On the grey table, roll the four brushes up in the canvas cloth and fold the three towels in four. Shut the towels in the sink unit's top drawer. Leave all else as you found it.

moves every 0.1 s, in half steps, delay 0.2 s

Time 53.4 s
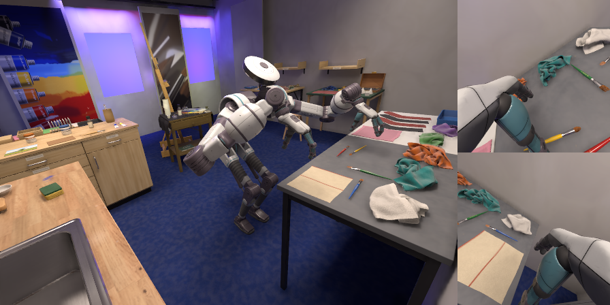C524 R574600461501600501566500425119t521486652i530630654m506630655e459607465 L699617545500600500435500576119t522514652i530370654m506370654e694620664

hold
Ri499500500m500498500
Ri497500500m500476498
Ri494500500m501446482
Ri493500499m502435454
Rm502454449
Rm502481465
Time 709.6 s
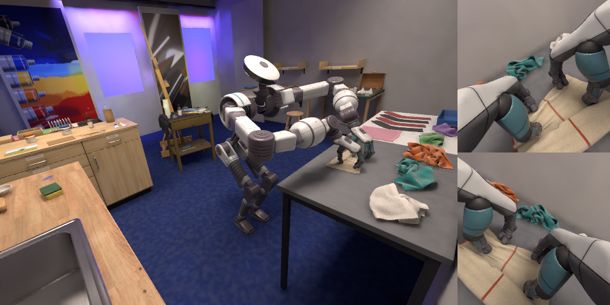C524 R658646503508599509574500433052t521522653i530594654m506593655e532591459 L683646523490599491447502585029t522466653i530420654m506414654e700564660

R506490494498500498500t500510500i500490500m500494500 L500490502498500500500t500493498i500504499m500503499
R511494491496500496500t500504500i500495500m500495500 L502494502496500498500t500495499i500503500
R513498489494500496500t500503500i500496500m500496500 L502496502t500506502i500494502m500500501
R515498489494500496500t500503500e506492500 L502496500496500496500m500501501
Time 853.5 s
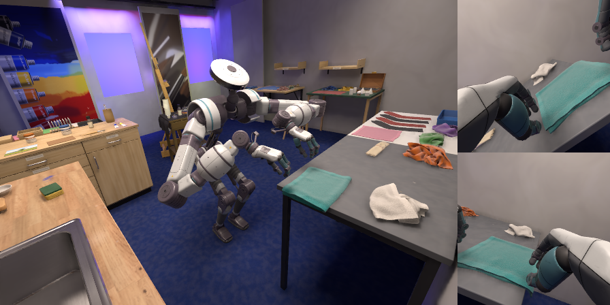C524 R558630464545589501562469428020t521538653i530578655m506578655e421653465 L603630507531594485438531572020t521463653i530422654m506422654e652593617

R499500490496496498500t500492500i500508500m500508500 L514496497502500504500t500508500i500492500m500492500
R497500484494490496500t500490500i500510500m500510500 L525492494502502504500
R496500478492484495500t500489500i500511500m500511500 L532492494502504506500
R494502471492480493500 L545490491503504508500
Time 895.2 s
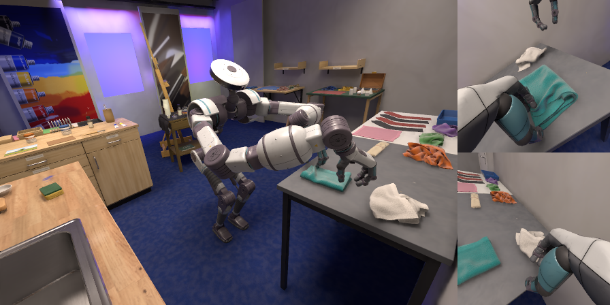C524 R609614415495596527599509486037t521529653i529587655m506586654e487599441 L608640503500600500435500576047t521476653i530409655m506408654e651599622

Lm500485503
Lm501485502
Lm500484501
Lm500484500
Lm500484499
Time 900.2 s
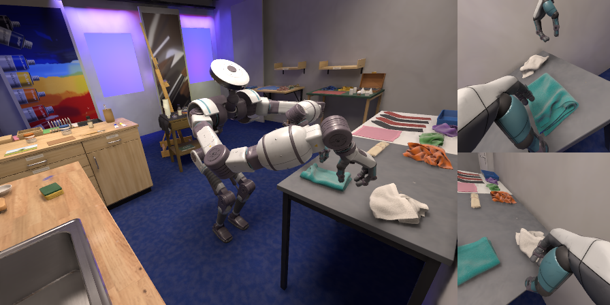C524 R609614415495596527599509486037t521529653i529587655m506586654e487599441 L607630501503600496435505576099t521502654i530383655m506383655e652596619

L535506454502500502500
L533506454502500502500
L533506454502500502500
L533506454e498496474
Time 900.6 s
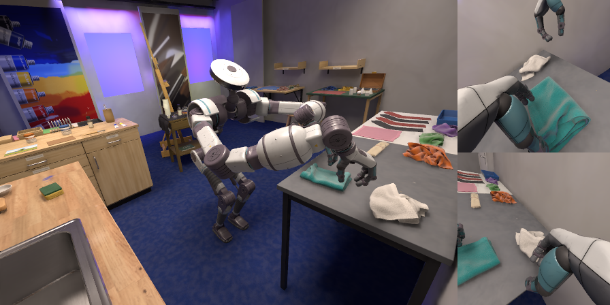C524 R609614415495596527599509486037t521529653i529587655m506586654e487599441 L615631490501600498435502576099t521502654i530383655m506383655e651596612

L531508456502500500500
L522512472
L509522489
L502528498
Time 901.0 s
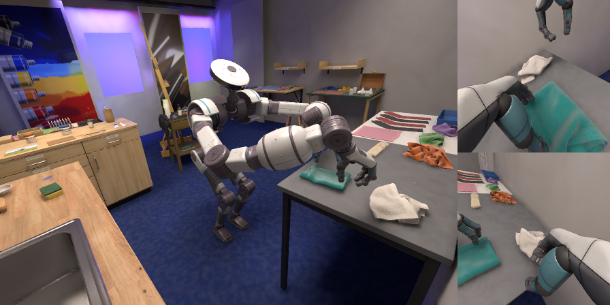C524 R609614415495596527599509486037t521529653i529587655m506586654e487599441 L622633481500600501435499576099t521502654i530383655m506383655e650596606

L500528500
L500528498
L500528498
L502522498
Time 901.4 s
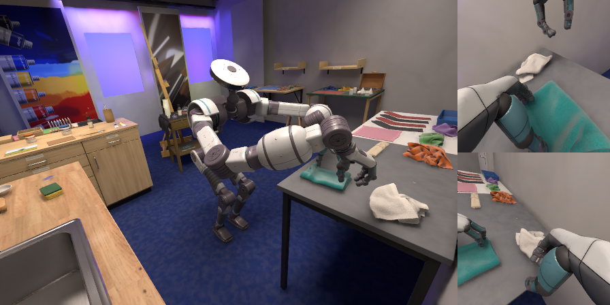C524 R609614415495596527599509486037t521529653i529587655m506586654e487599441 L622638480500600500435500576099t521502654i530383655m506383655e650599607

L500516500
L500514500t500501500i500499500
L500512500t500497500i500502500m500501500
L500508500t500493501i500504501m500503500
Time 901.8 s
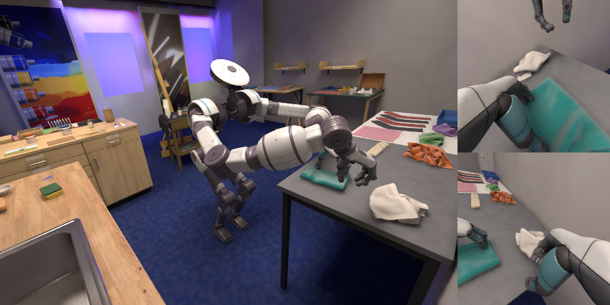C524 R609614415495596527599509486037t521529653i529587655m506586654e487599441 L622642480500600500435500576099t521502654i530383655m506383655e650601607

Lt501490501i500506501m500504500
Lt500493501
Lt500497500i500502500
Lt500501500
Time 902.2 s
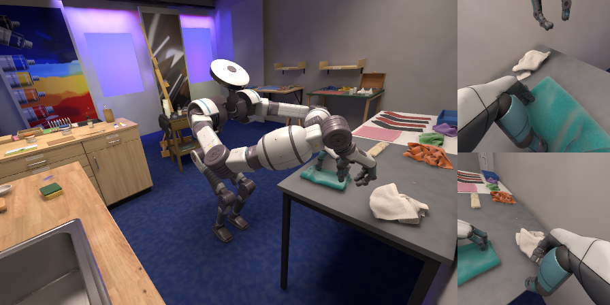C524 R609614415495596527599509486037t521529653i529587655m506586654e487599441 L622643480500600500435500576090t521496654i530386656m506384655e650602607

L500504500t500502499i500499499m500501500
L500506500t500503499
L504508506
L511506517t500501500m500502500e504494522
L518504525
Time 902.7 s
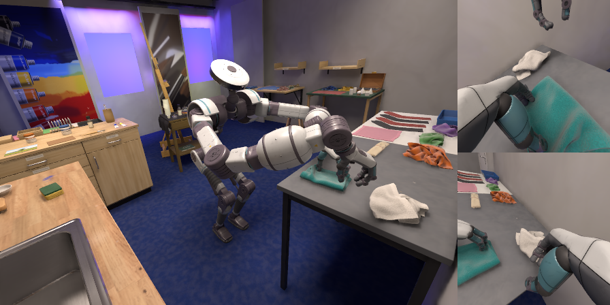C524 R609614415495596527599509486037t521529653i529587655m506586654e487599441 L623644480500600500435500576091t522497654i530386655m506385654e650602607

L522504528t499501500
L524504528
L524504528
L518504523
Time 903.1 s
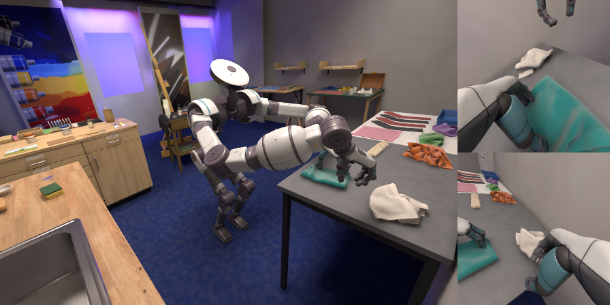C524 R609614415495596527599508486037t521529653i529587655m506586654e487599441 L626644484500600500435501576091t523497654i530386655m506386654e650601612

hold
L504504504
hold
hold
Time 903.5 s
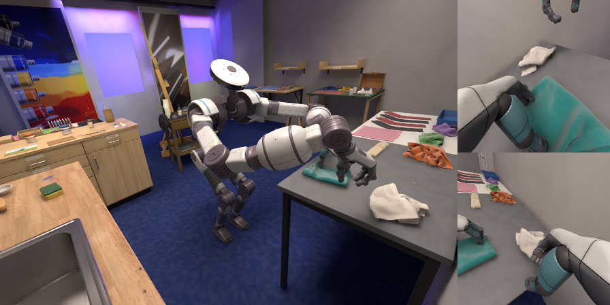C524 R609614415495596527599509486037t521529653i529587655m506586654e487599441 L628644488500600500435500576091t523497654i530386655m506386654e651601617

L518504521t498501500
L533504541e502492550
L544504551e501490562
L542504551e501486564
L542504551
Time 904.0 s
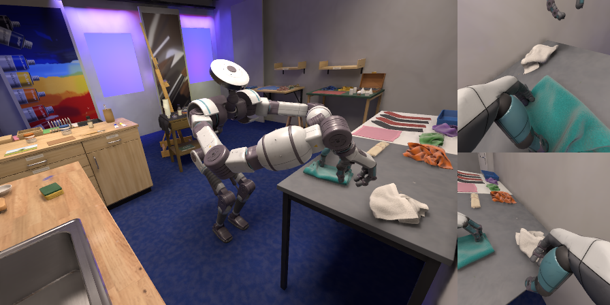C524 R609614415495596527599509486037t521529653i529587655m506586654e487599441 L632644493501600500435500576092t523498654i530386655m506386654e651600622

L542504551
L542504551
L542504551
L542504551
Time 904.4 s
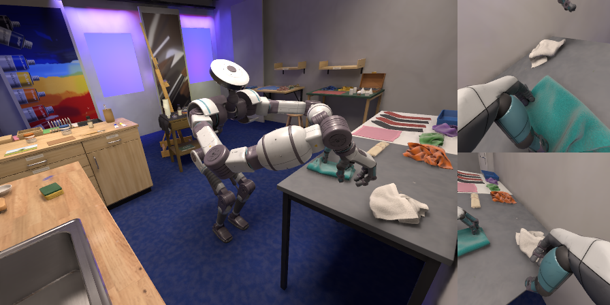C524 R609614415495596527599508486037t521529653i529587655m506586654e487599441 L642644504500600500435500576092t523498654i530386655m506386654e651597637

L542504551
L543504549
L543504549e490484557
L542504551e488482557
